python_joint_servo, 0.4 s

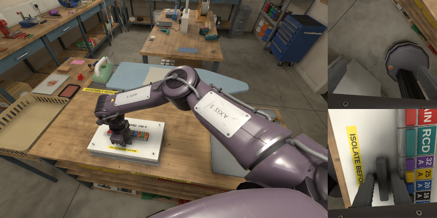R joints 86 -7 -122 58 -61 13 -81, 522 38 946, 0 0 -100, 87 -49 0, 25. L joints 4 128 -7 117 -69 32 132, 367 432 1220, 0 0 -100, 22 -98 0, 110. Torso joints 888. Base. Head -21 49. Camera 129 -24 1597, 61 -23 -75, -35 -94 0
right.servo_j([1.508, -0.119, -2.126, 1.006, -1.064, 0.220, -1.422])
right.gripper.move(0.025)
left.servo_j([0.077, 2.226, -0.129, 2.051, -1.204, 0.554, 2.306])
left.gripper.move(0.110)
torso.move(0.888)
base.move(0.000, 0.000, 0.000)
head.move(-0.359, 0.850)

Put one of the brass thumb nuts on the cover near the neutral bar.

right.servo_j([1.586, -0.082, -2.078, 1.092, -1.117, 0.233, -1.397])
